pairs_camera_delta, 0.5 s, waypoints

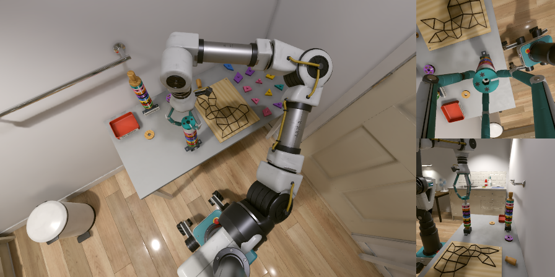R -77 -65 751, 0 36 93, -25 91 -34, 49, tips 0 -30 199, 27 16 199, -27 16 199. Camera 1721, 0 -36 -93

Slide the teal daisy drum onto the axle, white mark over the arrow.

position x=+1 y=+12 z=+31 rotation rx=-0.3 ry=+0.0 rz=+0.2 grip=-15 thumb thumb_x=+0 thumb_y=+8 thumb_z=-2 index index_x=-9 index_y=-5 index_z=-2 middle middle_x=+9 middle_y=-5 middle_z=-2
